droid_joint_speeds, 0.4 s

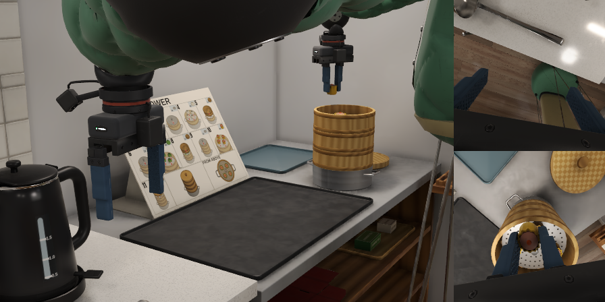R joints 47 95 -66 114 85 -72 60, 530 -657 269, 0 -1 -100, -64 -77 1, 26. L joints 40 83 -57 136 74 -82 52, 481 406 265, 0 0 -100, 0 -100 0, 110. Torso joints 946. Base. Camera 2 1055 529, 44 -86 -25, -89 -45 -1

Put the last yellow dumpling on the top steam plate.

[-0.15, 0.15, -0.02, 0.53, -0.17, 0.14, 0.44, 0.77, 0.00, 0.00, 0.00, 0.00, 0.00, -0.01, 0.00, 0.00, -0.002, 0.000, 0.000, 0.000]
